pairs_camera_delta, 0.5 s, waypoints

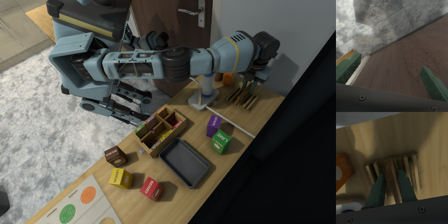R 361 -110 704, 16 57 81, 70 52 -50, 24. L -7 -368 1213, 15 57 81, -3 -81 58, 110. Base. Camera 1399, -15 -57 -81

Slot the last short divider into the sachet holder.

R: position x=+2 y=+8 z=+11 rotation rx=+0.0 ry=+0.1 rz=-0.1 | L: position x=+0 y=+0 z=+0 | base forward=+0 left=+0 turn_left=+0.0
